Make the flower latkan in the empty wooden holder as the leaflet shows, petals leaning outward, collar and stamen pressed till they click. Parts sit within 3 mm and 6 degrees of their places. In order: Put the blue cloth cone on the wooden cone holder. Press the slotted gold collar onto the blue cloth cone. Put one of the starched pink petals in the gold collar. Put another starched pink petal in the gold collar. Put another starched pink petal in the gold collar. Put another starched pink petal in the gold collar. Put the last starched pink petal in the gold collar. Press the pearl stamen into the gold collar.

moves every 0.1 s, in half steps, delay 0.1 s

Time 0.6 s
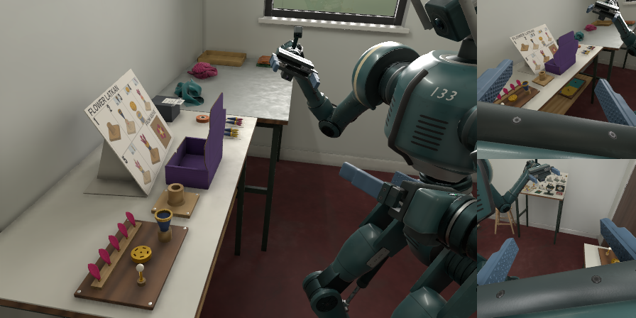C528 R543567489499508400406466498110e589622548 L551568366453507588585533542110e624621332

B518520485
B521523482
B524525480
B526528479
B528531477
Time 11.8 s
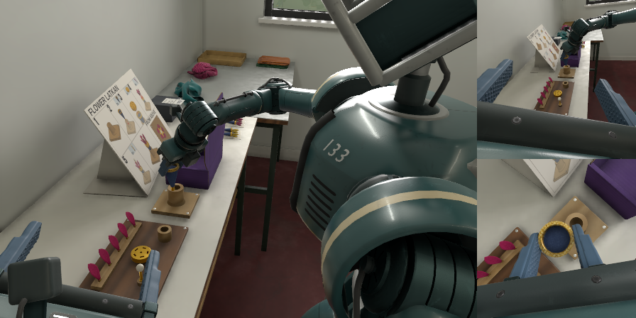C528 R460622457458583537567500574042e532582494 L466568324491507599594533506110e519621264

R500532532
R500544514
R501548504
R500540500
R500528500
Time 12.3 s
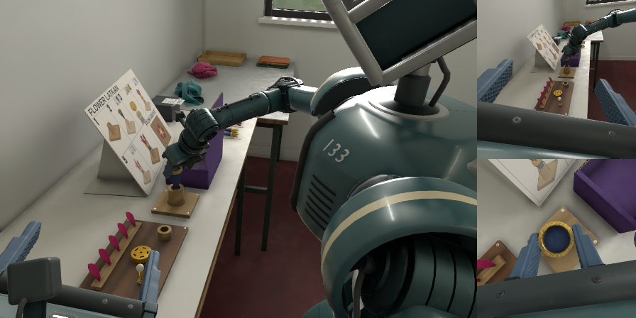C528 R461632466458583538567500574042e539582496 L466568324491507599594533506110e519621264

R502520500
R500516500
R500510498
hold
R500498500
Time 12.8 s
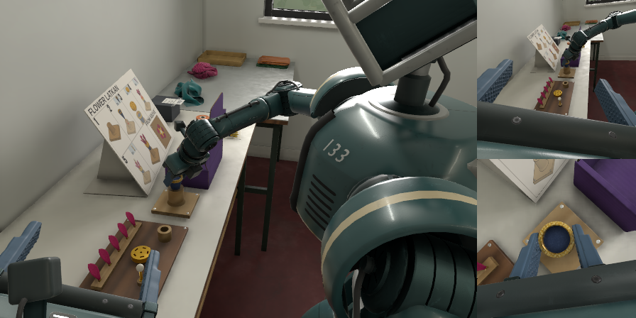C528 R461637466458583538567500574042e539584496 L466568324491507599594533506110e519621264

hold
hold
hold
R500500500500500500516
hold
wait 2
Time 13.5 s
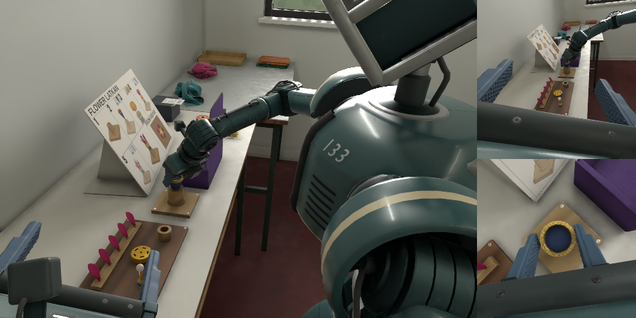C528 R461637466458583537567500574051e539584496 L466568324491507599594533506110e519621264

hold
hold
R500492500
R502480498
R503464492500498500503
